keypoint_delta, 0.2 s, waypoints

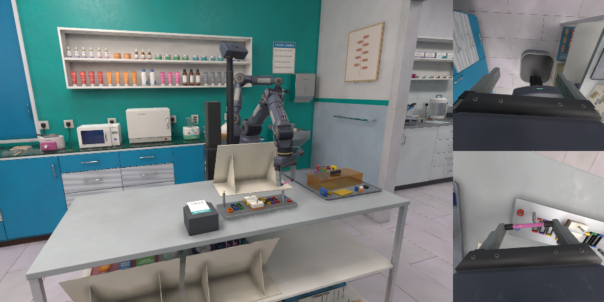R 271 406 1096, 7 100 -3, -77 4 -63, 91. L 417 152 2079, 0 100 0, 26 0 -97, 110. Base. Camera 537, 0 23 97, 100 1 0

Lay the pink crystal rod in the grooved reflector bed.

R445501487498501489491499515 L500500500500500500500500500 B500500500
